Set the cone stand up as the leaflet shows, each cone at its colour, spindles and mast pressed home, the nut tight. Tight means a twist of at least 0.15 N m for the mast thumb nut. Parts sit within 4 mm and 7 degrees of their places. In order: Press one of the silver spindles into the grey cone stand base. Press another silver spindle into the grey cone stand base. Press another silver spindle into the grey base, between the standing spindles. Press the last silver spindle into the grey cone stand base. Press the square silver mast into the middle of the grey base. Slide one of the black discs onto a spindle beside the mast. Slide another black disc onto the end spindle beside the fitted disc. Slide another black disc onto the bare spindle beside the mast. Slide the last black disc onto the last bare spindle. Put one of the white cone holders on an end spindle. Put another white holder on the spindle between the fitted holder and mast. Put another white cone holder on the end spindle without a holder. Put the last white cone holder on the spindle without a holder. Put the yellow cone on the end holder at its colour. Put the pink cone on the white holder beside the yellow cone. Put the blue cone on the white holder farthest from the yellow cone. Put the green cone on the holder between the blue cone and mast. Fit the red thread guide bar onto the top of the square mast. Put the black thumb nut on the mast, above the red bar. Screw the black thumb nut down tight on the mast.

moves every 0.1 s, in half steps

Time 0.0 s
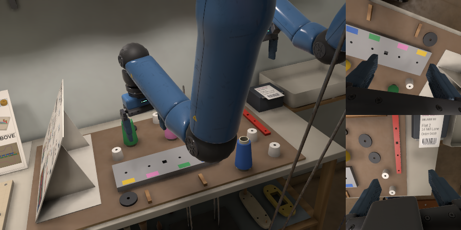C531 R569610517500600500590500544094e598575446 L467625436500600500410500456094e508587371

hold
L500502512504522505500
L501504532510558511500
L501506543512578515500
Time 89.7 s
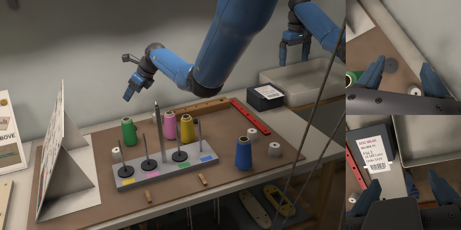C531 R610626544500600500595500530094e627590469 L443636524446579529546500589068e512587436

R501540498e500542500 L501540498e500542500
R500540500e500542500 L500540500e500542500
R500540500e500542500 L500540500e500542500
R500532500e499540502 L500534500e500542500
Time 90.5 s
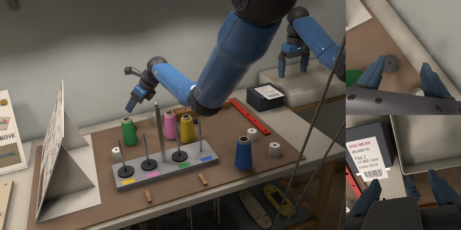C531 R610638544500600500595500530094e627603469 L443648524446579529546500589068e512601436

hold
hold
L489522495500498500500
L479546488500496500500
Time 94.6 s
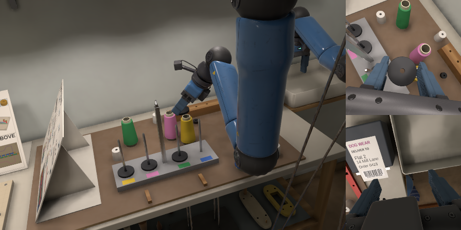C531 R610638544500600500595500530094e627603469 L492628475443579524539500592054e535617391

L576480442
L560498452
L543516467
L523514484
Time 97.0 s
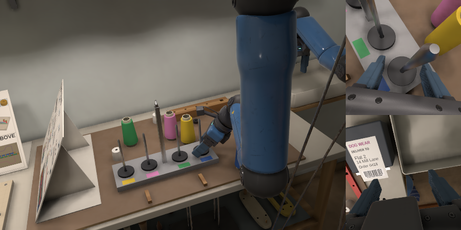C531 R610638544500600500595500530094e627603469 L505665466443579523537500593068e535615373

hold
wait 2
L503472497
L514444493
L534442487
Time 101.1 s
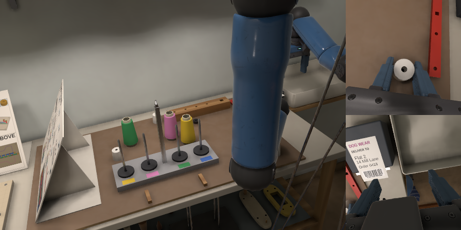C531 R610638544500600500595500530094e627603469 L554666486483579559596500528038e531616379

L466420487500486500500
L444422479500478500500
L425426471500470500500
L418430468499466502500
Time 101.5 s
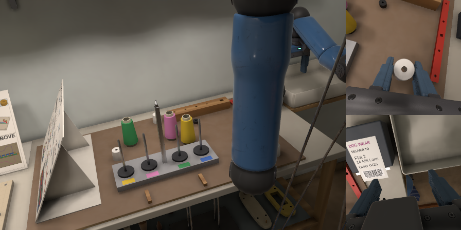C531 R610638544500600500595500530094e627603469 L543649482475579556591499542038e530615375

L414430466499464502500
L414432466499462502500
L414434466499462502500
L414434466499464502500
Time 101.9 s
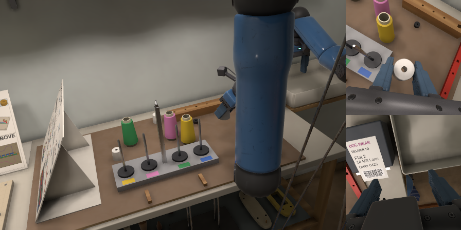C531 R610638544500600500595500530094e627603469 L525634474461579547576499565038e532615373

L416444467499464502500
L418460468499464502500
L432488472499470502500
L449512477499478502500
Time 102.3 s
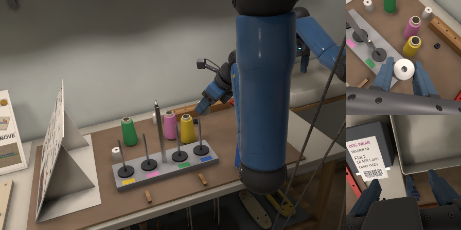C531 R610638544500600500595500530094e627603469 L508626467450579535558500582038e535616375

L473514488502488501500
L491504496
hold
hold
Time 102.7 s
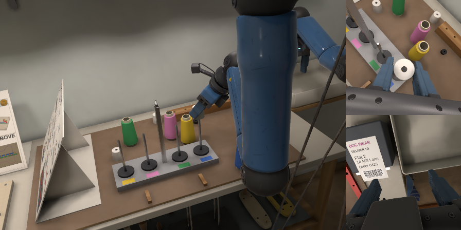C531 R610638544500600500595500530094e627603469 L505628466448579533554499584038e536615374

L502504501
L502512501
L503520499
L501528498
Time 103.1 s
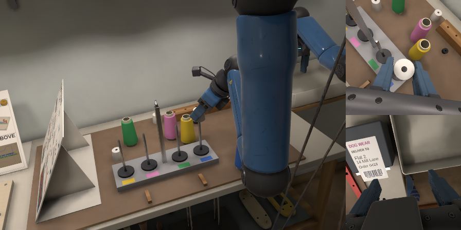C531 R610638544500600500595500530094e627603469 L505631466448579533553500584038e536615373

L500550500
L500574500
L501584498
L501584498500500500500
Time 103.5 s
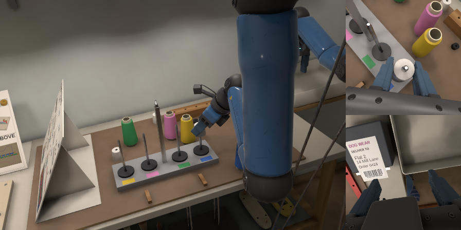C531 R610638544500600500595500530094e627603469 L505647466448579533553500585038e536614368

L500584500
L500580500500500500514
L501552498
L503520499
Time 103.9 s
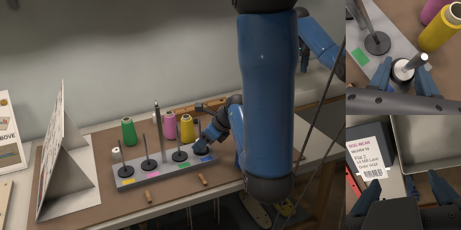C531 R610638544500600500595500530094e627603469 L505661466448579533553500585051e536614367

L502504501
hold
L500500500
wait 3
L497464503
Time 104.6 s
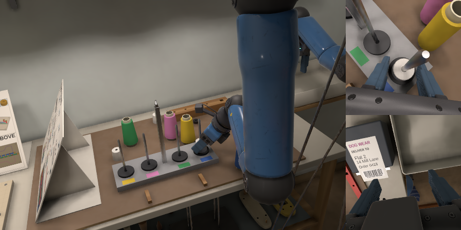C531 R610638544500600500595500530094e627603469 L505662466448579533553500585052e536614367

L493426510
L491406516
L487398520
L484402526500498500500
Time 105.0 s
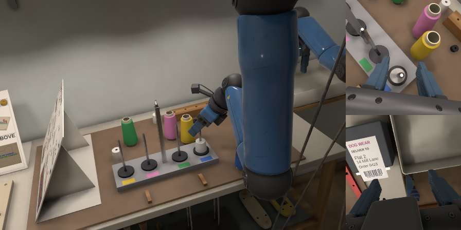C531 R610638544500600500595500530094e627603469 L503643469448579533553500585052e536615372

L480418530500496500500
L470450543
L461480559499496502510
L452504575499494502500
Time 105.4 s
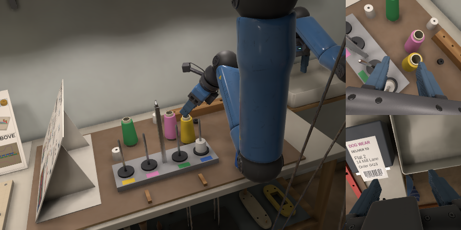C531 R610638544500600500595500530094e627603469 L497631479447579532551500586052e536617388

L444518587500494500500
L442522590500494500500
L442524590500494500500
L442528590500494500500
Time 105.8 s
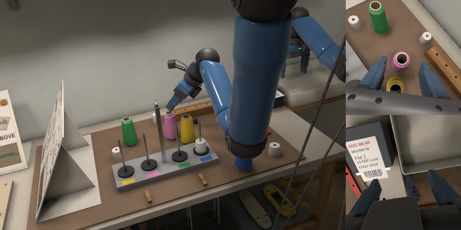C531 R610638544500600500595500530094e627603469 L484636498446579528547501588062e532615408

L444532587502494501500
L447542584502496501500
L450556578502496501500
L452566573502496501500
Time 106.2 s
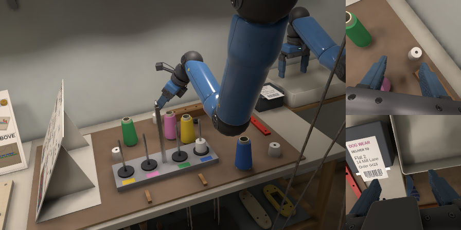C531 R610638544500600500595500530094e627603469 L472645517444579526543501590062e526609425

L456568570500496500500
L464562561
L473550547503498499500
L484530526
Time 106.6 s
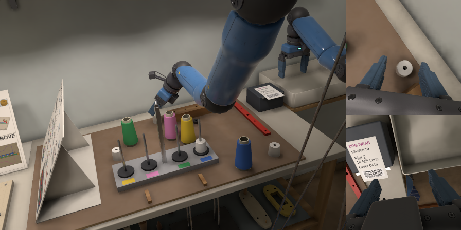C531 R610638544500600500595500530094e627603469 L463658530444579524541501591062e520600440

hold
hold
hold
hold
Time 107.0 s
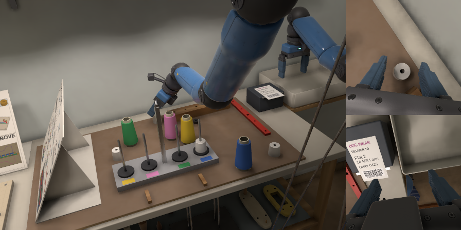C531 R610638544500600500595500530094e627603469 L462659531444579525541500591062e519599442

hold
L502500501
L502500501
hold
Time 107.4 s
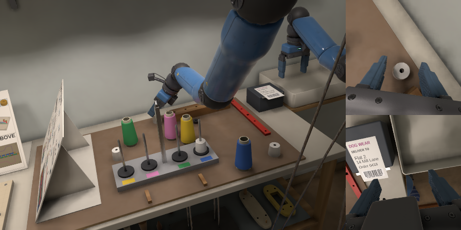C531 R610638544500600500595500530094e627603469 L463660531444579525541500591062e519599442

hold
L501516498
L501532498
L501538498
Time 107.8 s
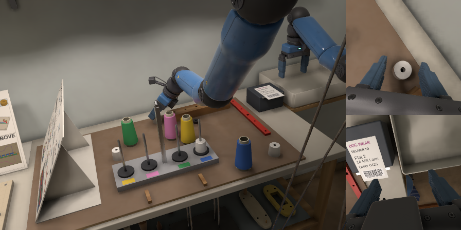C531 R610638544500600500595500530094e627603469 L463664531444579525541500591062e519598442

L500534500499500502460
L500526500499500502460
L500514500500500500460
hold
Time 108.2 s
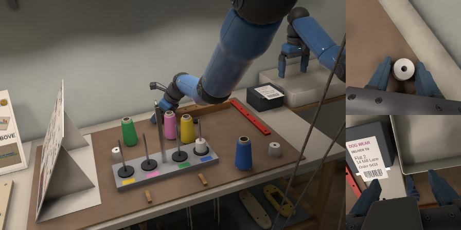C531 R610638544500600500595500530094e627603469 L463669531443579524541501591040e519596445

L500500500500500500460
L500500500500500500490
L500500500500500500490
L500500500500500500490
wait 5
L502468496
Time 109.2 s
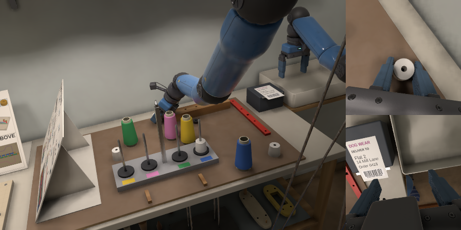C531 R610638544500600500595500530094e627603469 L463669531443579524541501591037e519596445

L503434488
L510420467
L516418448500502500500
L521422433500504500500
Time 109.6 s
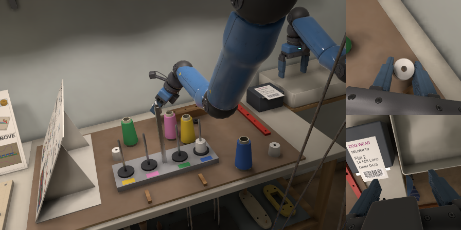C531 R610638544500600500595500530094e627603469 L465653525444579526542500591037e522604434

L522428425500504500500
L524436421500504500500
L525440419497504501500
L527450414497504501500
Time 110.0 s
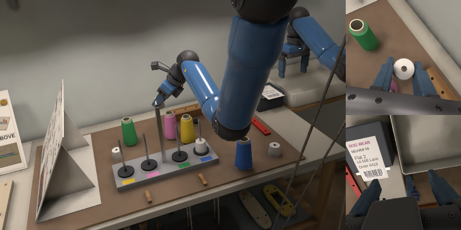C531 R610638544500600500595500530094e627603469 L470638508445579528545500589037e527612418

L530460408500504500500
L530466402500506500500
L531470400
L530474402498504499500
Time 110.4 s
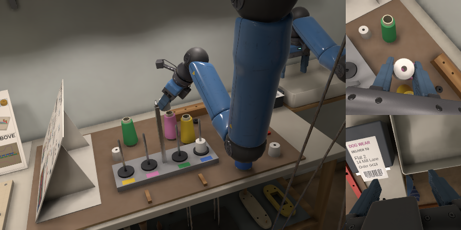C531 R610638544500600500595500530094e627603469 L477630487446579530548500587037e532616400

L530474402498506499500
L530476404499506502500
L529482410499504502500
L524500425498504499500
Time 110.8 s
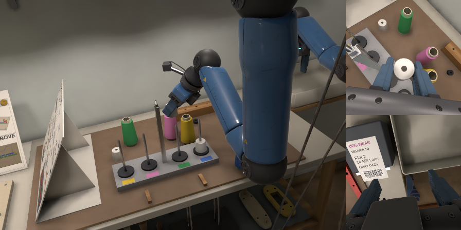C531 R610638544500600500595500530094e627603469 L484625467447578532552500585037e539616381

L517516446
L508514473
L501506492
hold
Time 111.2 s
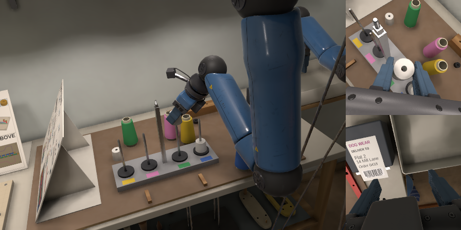C531 R610638543500600500595500530094e627603469 L486627459448579532553500585037e542615373

hold
hold
hold
hold
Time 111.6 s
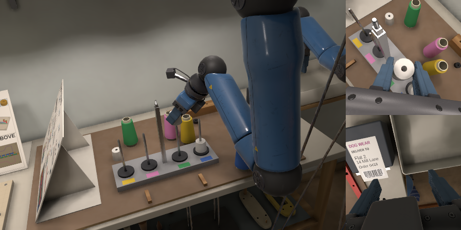C531 R610638544500600500595500530094e627603469 L486628460448579532553500585037e542615373

L499498497
hold
hold
hold
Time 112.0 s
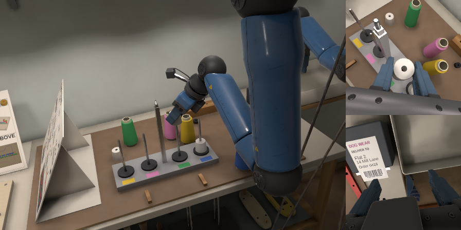C531 R610638544500600500595500530094e627603469 L486627459448579532553500585037e542615373

L501506503
L501514503
L499520502
L500530500
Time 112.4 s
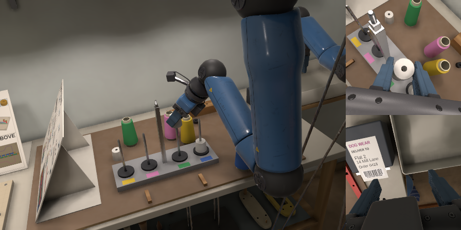C531 R610638544500600500595500530094e627603469 L486631460448579532553501585037e543615372

L500552500
L500574500
L500584500
L501584498
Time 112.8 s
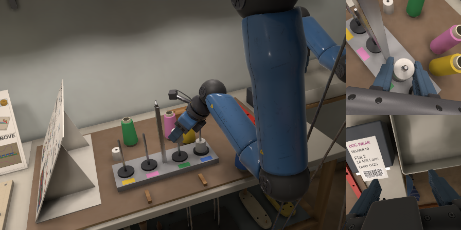C531 R610638544500600500595500530094e627603469 L486647460448579532553501585037e544614368

L501584498
L501580498500502500515
L500552500
L500520500
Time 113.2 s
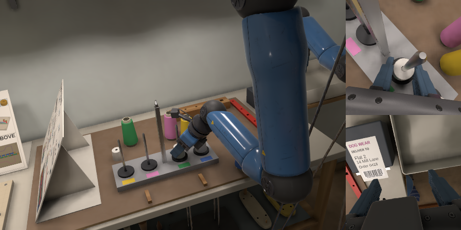C531 R610638544500600500595500530094e627603469 L486662460448579532554501584038e545613366

L502504501
hold
hold
hold
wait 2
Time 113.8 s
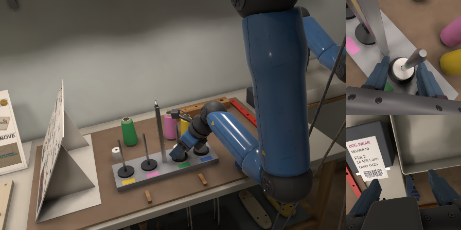C531 R610638544500600500595500530094e627603469 L486662460448579532554501584052e545613366

L506466496
L513430490
L524412485
L533406480503496497500
